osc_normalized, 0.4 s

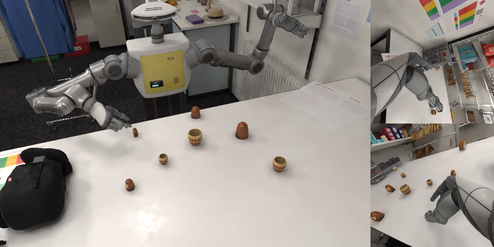R 448 -229 1037, -4 80 -60, 100 3 -2, 22, tips 14 22 134, 17 73 135, 7 47 80, -11 43 71. L 289 602 1271, 92 -39 9, -39 -83 39, 104, tips 9 10 133, 25 -112 135, 6 -113 135, -11 -113 131. Base. Camera 1410 -213 1715, -78 19 -60, 27 96 -5

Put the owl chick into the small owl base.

[-0.004, 0.003, -0.079, -0.055, -0.034, 0.023, 0.69, 0.002, -0.028, 0.014, -0.010, 0.078, 0.016, 0.000, -0.001, 0.012, 0.000, 0.000, 0.013, 0.002, 0.001, -0.001, 0.000, 0.000, 0.000, -1.00, 0.000, 0.000, 0.000, 0.000, 0.000, 0.000, 0.000, 0.000, 0.000, 0.000, 0.000, 0.000, 0.000, 0.000, 0.000]
